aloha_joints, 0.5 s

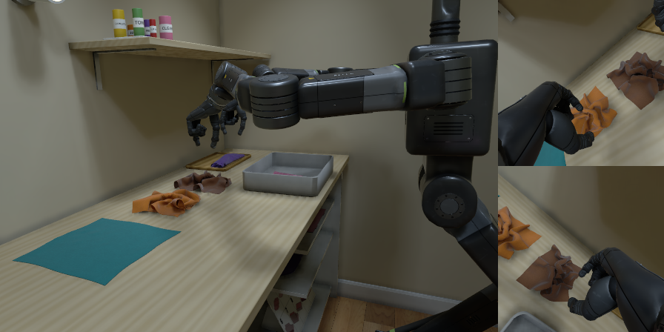R joints 91 33 -86 78 65 -61 44, 648 -145 1002, 4 7 -100, 99 13 5, 25, tips 15 19 124, 15 75 125, 6 43 74, -10 40 66, -21 39 60. L joints 86 27 -77 80 56 -69 48, 632 88 1001, 4 -5 -100, -99 14 -5, 25, tips 15 -19 124, 15 -75 125, 6 -44 74, -10 -40 66, -21 -40 60. Torso joints 296. Base. Camera 100 1043 1191, 37 -90 -24, -93 -37 -2
[1.496, 0.464, -1.339, 1.401, 0.969, -1.207, 0.838, 0.26, 0.015, -0.019, 0.124, 0.015, -0.075, 0.125, 0.006, -0.044, 0.074, -0.010, -0.040, 0.066, -0.021, -0.040, 0.060, 1.596, 0.575, -1.494, 1.357, 1.133, -1.059, 0.768, 0.26, 0.015, 0.019, 0.124, 0.015, 0.075, 0.125, 0.006, 0.043, 0.074, -0.010, 0.040, 0.066, -0.021, 0.039, 0.060, 0.296, 0.000, 0.000, 0.000]

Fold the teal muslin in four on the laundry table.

[1.508, 0.465, -1.335, 1.308, 0.950, -1.213, 0.897, 0.26, 0.015, -0.019, 0.124, 0.015, -0.075, 0.125, 0.006, -0.044, 0.075, -0.010, -0.040, 0.066, -0.021, -0.040, 0.060, 1.610, 0.489, -1.508, 1.318, 1.048, -1.129, 0.950, 0.26, 0.015, 0.019, 0.124, 0.016, 0.075, 0.125, 0.006, 0.043, 0.074, -0.010, 0.040, 0.066, -0.021, 0.039, 0.060, 0.295, 0.000, 0.000, 0.000]
